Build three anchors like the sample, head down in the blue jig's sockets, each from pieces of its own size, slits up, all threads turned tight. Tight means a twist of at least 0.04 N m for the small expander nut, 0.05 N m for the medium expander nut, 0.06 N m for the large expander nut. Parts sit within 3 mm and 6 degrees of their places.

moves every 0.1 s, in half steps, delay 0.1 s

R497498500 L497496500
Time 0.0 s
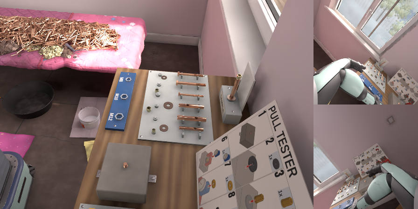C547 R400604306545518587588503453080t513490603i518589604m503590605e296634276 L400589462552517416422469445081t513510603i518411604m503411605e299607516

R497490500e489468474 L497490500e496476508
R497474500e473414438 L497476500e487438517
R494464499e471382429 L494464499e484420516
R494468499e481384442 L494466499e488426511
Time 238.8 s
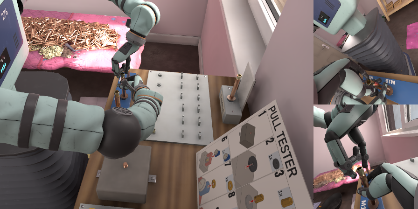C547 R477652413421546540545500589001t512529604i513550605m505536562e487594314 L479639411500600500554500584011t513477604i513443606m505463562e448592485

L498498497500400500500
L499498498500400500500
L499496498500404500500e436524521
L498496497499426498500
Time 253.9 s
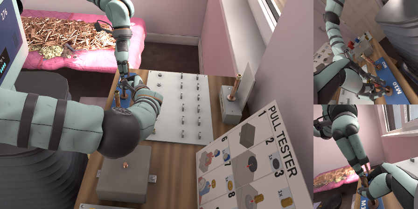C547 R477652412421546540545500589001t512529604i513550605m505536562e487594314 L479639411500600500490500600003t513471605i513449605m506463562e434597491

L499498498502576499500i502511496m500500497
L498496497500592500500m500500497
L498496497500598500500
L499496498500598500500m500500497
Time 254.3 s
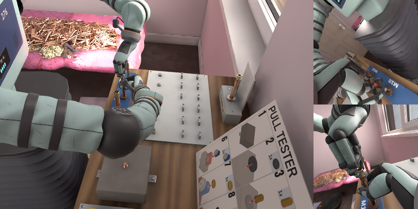C547 R477652412421546540545500589001t512529604i513550605m505536562e487594314 L479639411500600500553500585002t513471604i514449605m506463558e447592485

L499496498500598500500
L496496498502598499500
L496496498502600499500m500500498
L499496498502600499500
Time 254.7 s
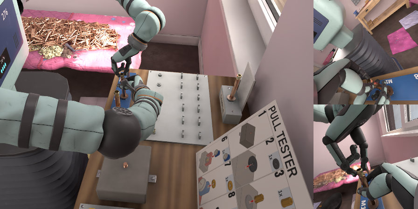C547 R477652412421546540545500589001t512529604i513550605m505536562e487594314 L478639411500600499596500526002t513471604i514449605m506463556e463583474

L499496498502598499500
L499496498500598500500m500500498
L499496498500598500500
L497496500502598499500
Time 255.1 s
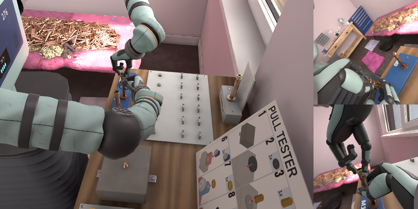C547 R477652412421546540545500589001t512529604i513550605m505536562e487594314 L479639412500600499589500454002t513471604i514449605m506463553e474571461

L497496500502598499500
L498496497500598500500
L498496497500598500500
L499496498500598500500e507458465
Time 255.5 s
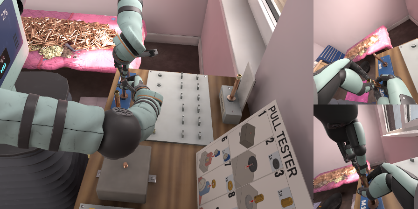C547 R477652412421546540545500589001t512529604i513550605m505536562e487594314 L479639411500600500532500405002t513471604i514449605m506463553e478560450

L499496498500596500500
L497498500500596500500
L497498500500598500500
L499496498500594500500
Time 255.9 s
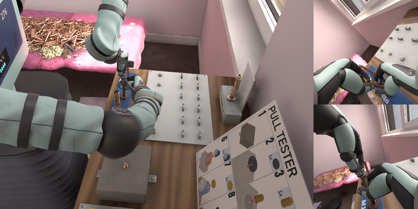C547 R477652412421546540545500589001t512529604i513550605m505536562e486594314 L479640412500600500459500409002t513471604i514449605m506463553e478550445

L499496498500570500500
L497496500500544500500
L497496500500522500500
hold
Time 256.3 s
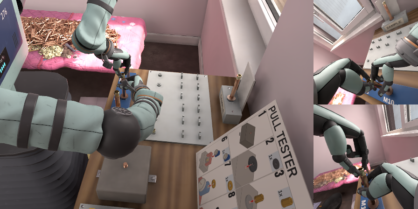C547 R477652412421546540545500589001t512529604i513550605m505536562e486594314 L479639412500600500428500431002t513471604i514449605m506463553e477545445

hold
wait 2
L500496500
hold
hold
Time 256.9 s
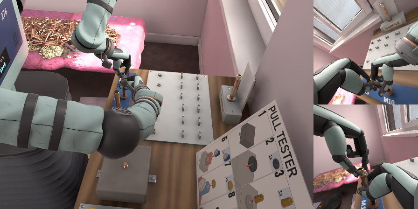C547 R477652412421546540545500589001t512529604i513550605m505536562e487594314 L479639412500600500428500431002t513471604i514449605m506463553e477545445

hold
L499496498500496500500t501494498i501506498
L499496498500492500500t501500500i500501500
L497496500500486500500t500501500i500499500
L497496500500480500500t500501500i500498500
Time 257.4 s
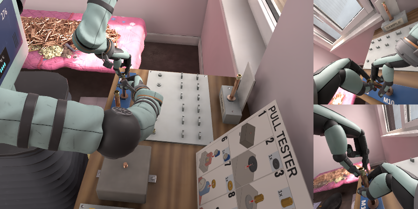C547 R477652412421546540545500589001t512529604i513550605m505536562e487594314 L479639412500600500431500428004t514472604i513448605m506463553e477546445

L497498500500462500500t500502500i500498500e505522504
L497498500500438500500t500502500i500497500
L499498498500416500500t500502500i500498500
L500496500500400500500t500503500i500499500m500500501
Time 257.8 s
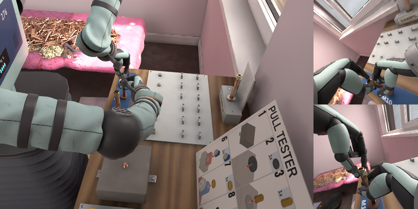C547 R477652412421546540545500589001t512529604i513550605m505536562e487594314 L479639412500600500462500408008t513474604i513446605m506463553e478552446

L497498500500394500500
L497498500502394499500m500500503
L497498500500394500500m500500505e490558541
L497498500500394500500i499499500m500501506
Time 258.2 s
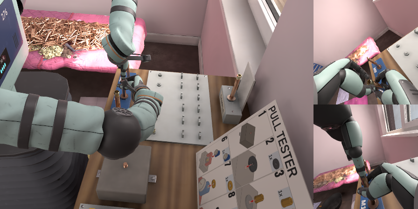C547 R477652412421546540545500589001t512529604i513550605m505536562e487594314 L479639411500600500541500409010t513476604i513445605m506463555e477563452

L496498501500394500500t499501500m500500502
L497498500500394500500m500500502
L497498500500394500500m500500502
L497498500500394500500m500501503
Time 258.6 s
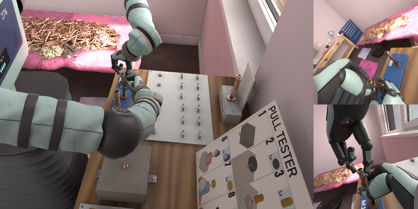C547 R477652412421546540545500589001t512529604i513550605m505536562e487594314 L479639411500600500595500468011t513477604i513444605m506463559e471575465

L499498498502392499500m499500502
L497498500502392499500e434562562
L497498500500392500500m500499501
L498498497499394498500
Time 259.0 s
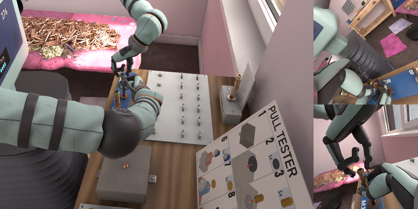C547 R477652412421546540545500589001t512529604i513550605m505536562e486594314 L479639412500600500588500548011t512477604i513444605m505464562e456588479

L498498497499394498500
L498498497500392500500
L498498497500392500500
L498498497499398498500
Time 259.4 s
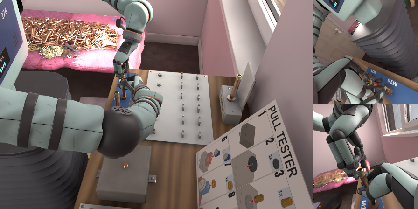C547 R477652413421546540545500589001t512529604i513550605m505536562e486594314 L479639412500600501525499597011t512477604i513444605m506463562e439595489

L498496497499424498500
L499496496499452498500
L499498496500476500500
hold
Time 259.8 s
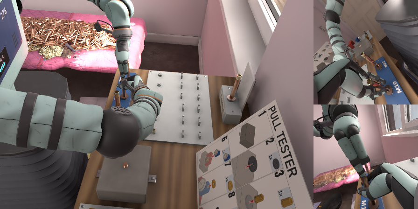C547 R477652412421546540545500589001t512529604i513550605m505536562e486594314 L479639412500600500475500597011t512477604i513444605m506463562e431597492

hold
hold
hold
hold
hold
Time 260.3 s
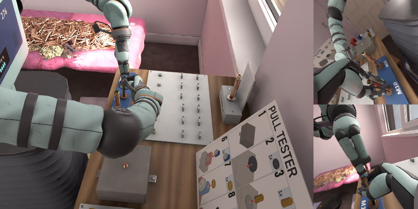C547 R477652412421546540545500589001t512529604i513550605m505536562e486594314 L479639411500600500474500596011t512477604i513444605m506463562e431597492

hold
L498498497
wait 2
L499496498500498500500t500497500i500502500
L499496498500496500500t500495500i500504500
L499498498500500500500i500504500
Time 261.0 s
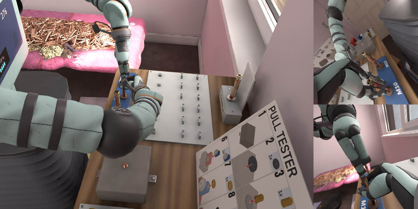C547 R477652412421546540545500589001t512529604i513550605m505536562e486594314 L479639411500600500472500596008t512475604i513445605m506463562e431598492

L499498498500506500500t500496500i500505500
L499496498502514499500t500496500i500505500
L499496498500520500500t500501500i500503500
L499498498500536500500t501494498i501506498m500500499
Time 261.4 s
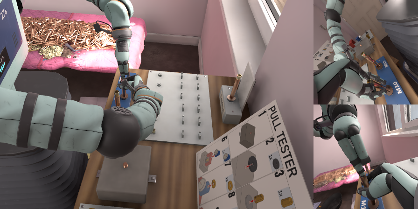C547 R477652412421546540545500589001t512529604i513550605m505536562e486594314 L479639411500600500482500598005t513473605i513449606m506463562e432597492

L498498497500558500500t501486495i502513495m500500497
L496498498500580500500t502480492i503517492
L498498497500596500500i503516493m500500497
L499496498502604499500i503517493m500500497
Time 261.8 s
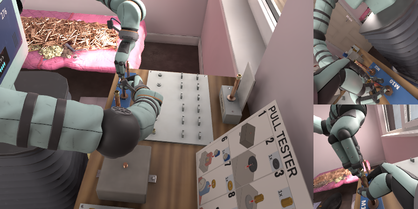C547 R477652413421546540545500589001t512529604i513550605m505536562e486594314 L479640411500600500538500593002t513471604i513450605m506463559e444593487

L499496498502606499500t501482493
L498496497500604500500m500500497
L496496498500604500500
L497496500502604499500
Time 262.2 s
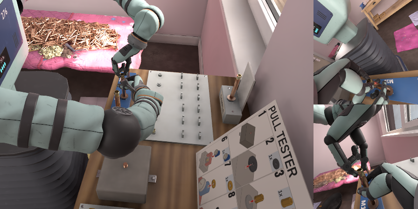C547 R477652412421546540545500589001t512529604i513550605m505536562e486594314 L479640411500600499593501538002t513471604i513450605m506463556e461585476

L499496498502606499500m500500498
L499496498502606499500
L499496498502604499500
L499496498499604498500m500499498
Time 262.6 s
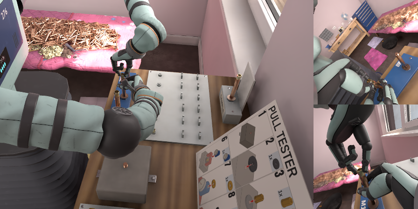C547 R477652412421546540545500589001t512529604i513550605m505536562e486594314 L479640412500600500592500460002t513471604i513450605m506463554e473572462

L497496500499606498500
L497496500502604499500
L499496498502600499500e516456454
L498496497500576500500
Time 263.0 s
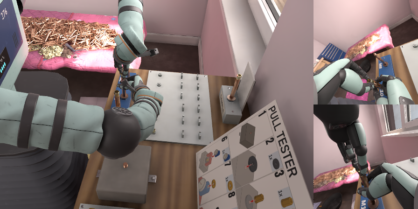C547 R477652412421546540545500589001t512529604i513550605m505536562e487594314 L479640412500600500536500407003t514471604i513450605m506462553e478561451

L497496500500546500500
L499496498500522500500
hold
Lt497483493
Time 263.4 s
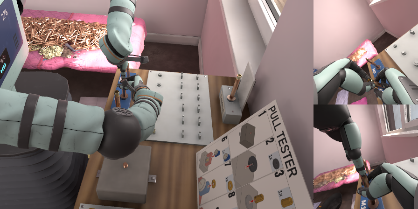C547 R477652412421546540545500589001t512529604i513550605m505536562e487594314 L479640411500600500515500401002t516471604i513450605m506462553e478558448

hold
Lt497487496i502514495
L497496500500498500500t499496499i501505499
L498496501500494500500t500501500i500499500
L500498500500492500500t500501500i500499500
L499498498500494500500t500502500i500498500
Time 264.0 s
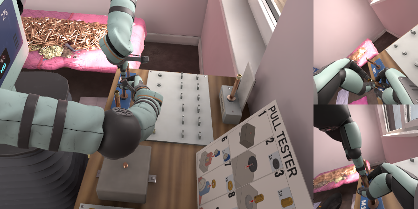C547 R477652412421546540545500589001t512529604i513550605m505536562e487594314 L479639412500600500518500402005t516472604i513448606m506462553e478558449

L496498498500494500500t500502500i500498500
L497498500500490500500t500503500i500497500
L497496500500476500500m500500501
L497496500500468500500t498503500m500501504
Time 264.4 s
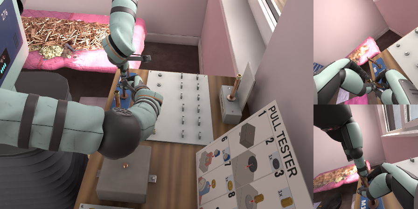C547 R477652412421546540545500589001t512529604i513550605m505536562e487594314 L479640412499600500526500403009t516475604i513445606m506462553e478560450

L497496500500478500500t497502500m500502506
Lm500502505
Lt498501500m500502504
hold
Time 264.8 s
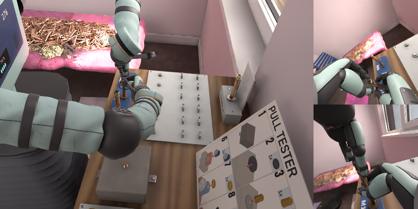C547 R477652412421546540545500589001t512529604i513550605m505536562e487594314 L479639412499600500538500408010t514477604i513444606m506464559e478561451

L499498498500496500500t499497500i500504500m499499504
L499498498500480500500t499495500i500506500
L497498500502468499500i501506500
L497498500t500496500i501507500
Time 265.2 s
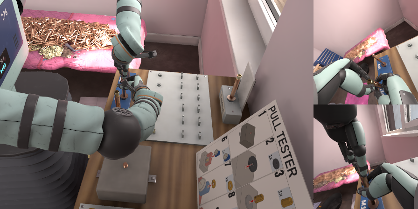C547 R477652412421546540545500589001t512529604i513550605m505536562e487594314 L479639411500600500550500414005t512473604i513449606m505464562e478563452

L497496500500500500500t501500500i500503499
L499496498500520500500t501493498i501508497m500500499
L499498498499534498500t501485495i502514494m500500497
L496498498500540500500t502480492i503518492
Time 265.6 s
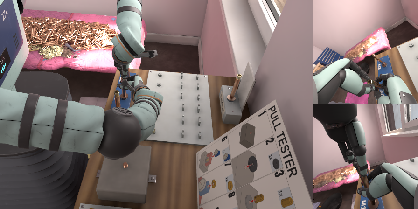C547 R477652412421546540545500589001t512529604i513550605m505536562e487594314 L479640411500600500540500408003t513473604i513451605m505463562e478561451

L497496500500538500500m500500497
L499496498500524500500t500481493m500500497
Lt498482494i502519492
Lt498482493m500500497
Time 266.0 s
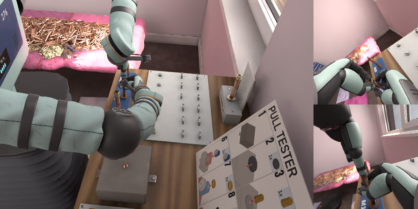C547 R477652412421546540545500589001t512529604i513550605m505536562e487594314 L479639411500600500522500403002t515472604i514451605m505463558e478558449

hold
L497498500t499486495i503514494
L497498500500498500500t500495499i501505499m500500501
L497496500500494500500t500501500i500499500
L497496500500492500500t500501500i499499500
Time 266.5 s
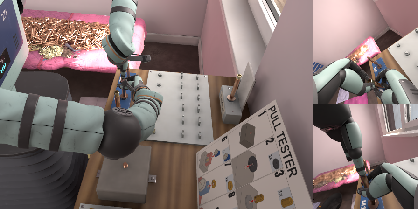C547 R477652412421546540545500589001t512529604i513550605m505536562e487594314 L479639411500600500524500403004t515472604i514450606m505463557e478559449

L499498498500494500500t500502500i499499500
L499498498500494500500t500502500i500498500
L497498500500490500500t500505500i500495500m500500501
L497498500500476500500t499504500i500495499m500501503
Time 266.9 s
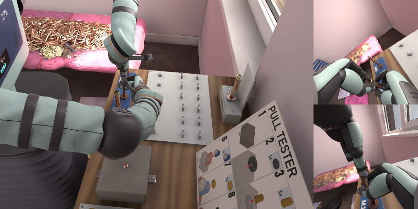C547 R477652412421546540545500589001t512529604i513550605m505536562e487594314 L479640411499600500529500404007t515475605i513448606m505463557e478560450

L500496500500468500500t499502500
L500496500500478500500t499500500m500500503
Lt499500500
L497498500t499500500
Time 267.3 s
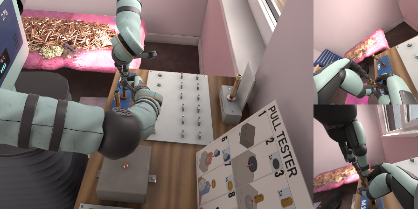C547 R477652412421546540545500589001t512529604i513550605m505536562e487594314 L479639411499600500545500411012t514478605i513444605m505464561e478562451

Lm500500501
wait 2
L497498500500498500500t500495500i500503500
hold
L497496500500502500500t500495500i500504500
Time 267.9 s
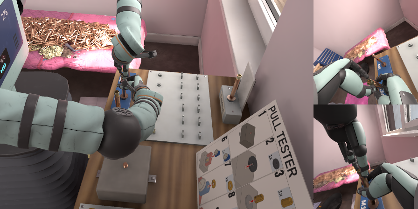C547 R477652412421546540545500589001t512529604i513550605m505536562e487594314 L479640412499600500546500411009t513476605i513444605m505464562e478562452

L497496500502508499500t499495500i500504500
L499498498502522499500t499495500i500504500
L499498498500534500500t499495500i500504500e503490490
L497496500500542500500t500496499i500503499
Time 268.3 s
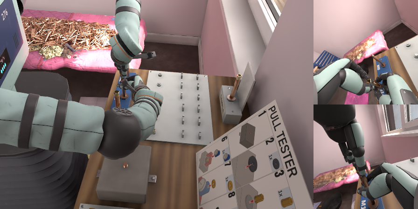C547 R477652412421546540545500589001t512529604i513550605m505536562e487594314 L479640412500600500535500406003t513471605i513447605m505464562e478560450

L497496500500544500500t501490496i502510496m500500498
L499498498500528500500t501483493i503517493m500500497
Lt500482492i503518493
Lm500500497
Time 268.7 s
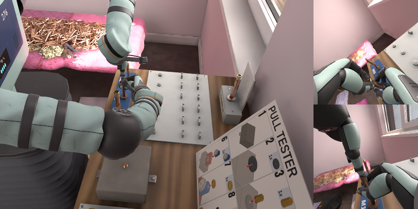C547 R477652412421546540545500589001t512529604i513550605m505536562e487594314 L479640411499600500511500401001t515470604i513448605m505464560e479557448

Li503518493
Lm500500497
hold
Lt499491497i502509497m500500499
L497496500499496498500t500500501i500501500m500500501
L497496500499494498500t500501500i500499500m500500502
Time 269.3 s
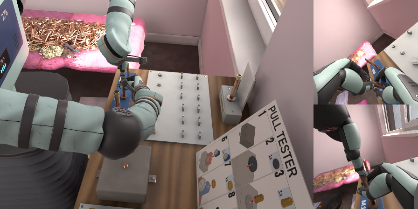C547 R477652412421546540545500589001t512529604i513550605m505536562e487594314 L479640411500600500512500401002t515470604i513448605m505464556e478557448

L499496498500494500500t500501500i500498500
L499498498500492500500t500501499i500498500
L499498498500492500500t500502500i500497500
L497496500500482500500t500502500i500498500
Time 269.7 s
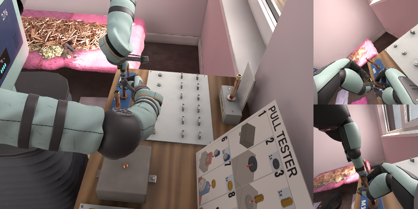C547 R477652412421546540545500589001t512529604i513550605m505536562e487594314 L479640411500600500517500402005t515472604i513445605m505464558e478558449

L497496500500466500500i500499500
L500498500500468500500i500501500
L500498500500484500500
Lt499502500m500500501
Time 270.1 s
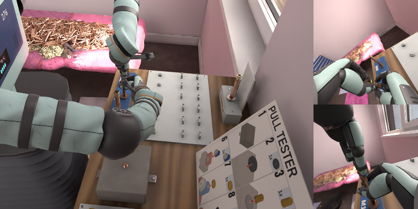C547 R477652412421546540545500589001t512529604i513550605m505536562e487594314 L479639411500600500536500407007t515474604i513444605m505464558e478561451

Lt499503500m500500502
Lt498503500i500499500
Rt500497500i499503500 L497496500t498503500i499498500m500500502
R499496498t500491500i499509500 L497490500t499503500i500498500m500500502
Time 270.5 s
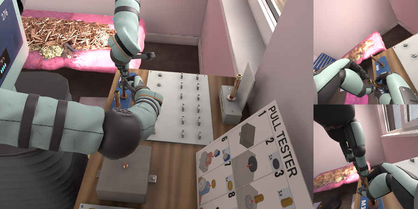C547 R477652412421546540545500589001t512529604i513550605m505536562e487594314 L479639411500600500537500407010t514476604i513444605m505464560e478561451

R500496497t500487500i499513500 L497484500500498500500t499502500m500500502
R500496497i500510500 L499474498500486500500
R502496496 L499468498500472500500
R508496494 L499476498500452500500
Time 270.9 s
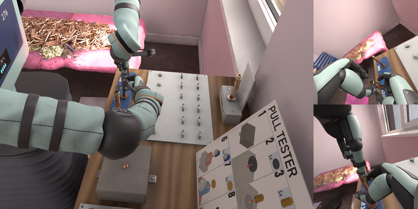C547 R478652412421546540545500589019t512517604i513562605m505536562e487594314 L479635411500600500544500410013t513479604i513443605m505464562e477559453

R514494492 L497484500500432500500
R522492486 L498490501500420500500
R529490479 L498494501500416500500e478552548
R537486466 L499496498500414500500
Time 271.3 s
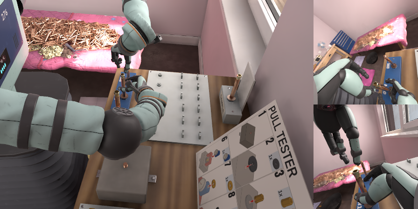C547 R482651410421546540545500589021t512516604i513562605m505536562e487592313 L479633412500600499583500445013t513479604i513443605m505464562e473567461

R539478452 L499496498500414500500
R541472431500504500500 L500496500500414500500
R541466414499506498500 L501496502500414500500
R537460400498510497500 L503494500500414500500
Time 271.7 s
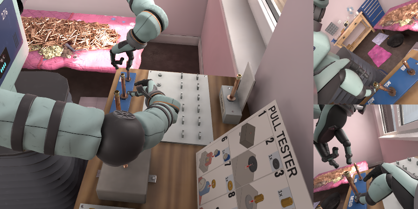C547 R491646397422546542547500588021t512516604i513562605m505536562e489586301 L479632412500600500600500507013t513479604i513443605m505464562e465577473

R532458391497514495500 L503494500500416500500
R530458387495516494500 L505498497500418500500
R530458387495516494500 L509502489500424500500
R528458389495516496500 L521514470500442500500
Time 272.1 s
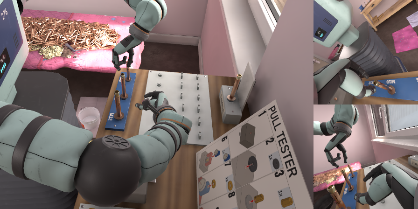C547 R499638374429551549557500582021t512516604i513562605m505536562e485575279 L481632412501600500576500565013t513479604i513443605m505464562e455585482

R528460389495516496500 L532528448500462500500
R530460390495516494500 L545540426500482500500
R527462397497514495500 L555550412500494500500
R520470422498512497500 L556554406
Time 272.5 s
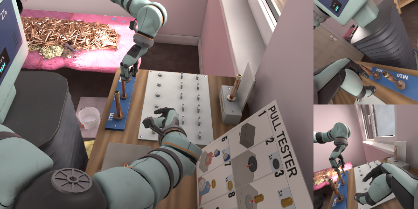C547 R506629350439556556567500574021t512516604i513562605m505536562e476565263 L489639399499600500558500582013t513479604i513443605m505464562e462594470

R513480449498508497500 L553554405
R504488475 L552552411
L549548418
L536536437
